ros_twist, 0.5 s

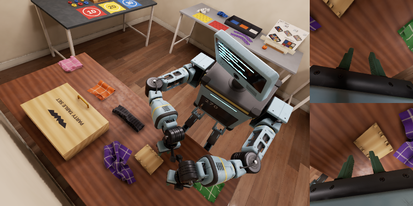R 548 -82 146, 0 -1 -100, 86 -52 1, 40. L 643 53 148, 1 -1 -100, -51 86 -1, 40. Base. Camera 963 -10 1005, -57 -30 -76, -64 75 19

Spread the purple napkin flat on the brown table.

right_twist: {linear: {x: 0.000, y: 0.000, z: 0.000}, angular: {x: 0.00, y: 0.00, z: 0.00}}
right_gripper: {position: 0.040}
left_twist: {linear: {x: 0.000, y: 0.000, z: 0.000}, angular: {x: 0.00, y: 0.00, z: 0.00}}
left_gripper: {position: 0.040}
cmd_vel: {linear: {x: 0.082, y: -0.162}, angular: {z: 0.003}}
